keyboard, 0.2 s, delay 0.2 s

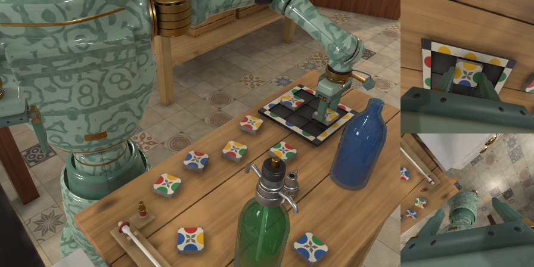R -350 458 480, 0 100 0, -95 0 -32, 110. L 373 664 861, 0 100 1, -74 0 -67, 55. Base. Camera 1465, 0 65 76, 100 1 0

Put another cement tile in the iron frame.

L> f4 x10
